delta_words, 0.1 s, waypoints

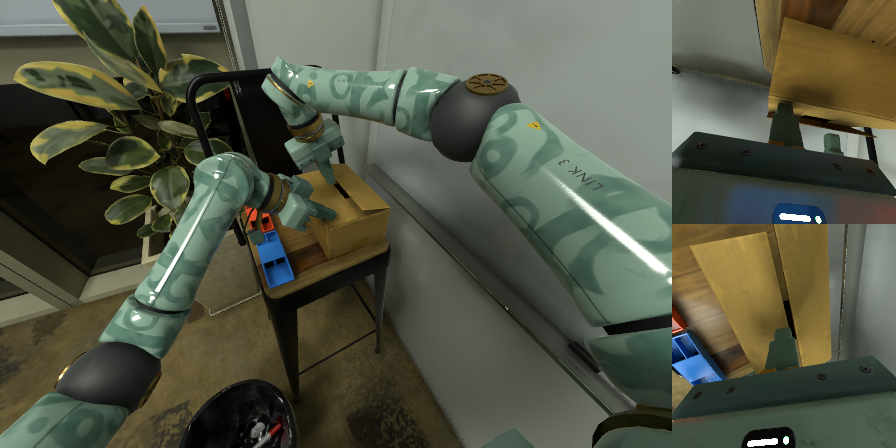R -15 287 470, 31 94 15, 85 -34 40, 0. L -15 313 366, 71 61 34, -42 -1 91, 0. Base. Head -21 43. Camera 1205, 0 68 73, 100 0 0

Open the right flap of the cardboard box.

R right 9 down 25 away 4 tipaway 1 L down 2 tipaway 0 B500500500 E503500
